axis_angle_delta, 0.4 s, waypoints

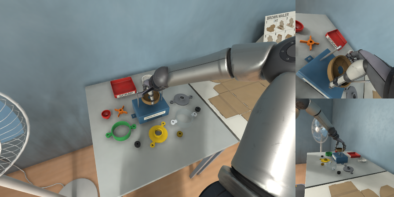R 528 -203 118, 0 0 -100, 100 -2 0, 79, tips 13 -8 104, 17 82 105, 3 85 105, -11 82 102. Base. Head -22 48. Camera 124 -32 580, 62 -26 -74, -38 -92 0

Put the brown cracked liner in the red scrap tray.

position: 1.3 -4.2 9.3; rotation: 0.01 -0.02 -1.00 6.4; gripper: 6.5; thumb: 0.0 2.5 0.3; index: -0.1 -1.3 0.1; middle: 0.0 -0.9 0.0; ring: 0.0 -0.4 0.1
base: 0.0 0.0 0.0
head: 0.1 0.0
